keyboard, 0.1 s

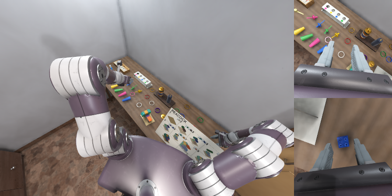R 532 843 189, -25 96 8, 30 0 95, 52. L -133 488 527, 24 70 67, 94 1 -34, 43. Base. Camera 907, 0 80 60, 100 0 0

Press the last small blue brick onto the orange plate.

-
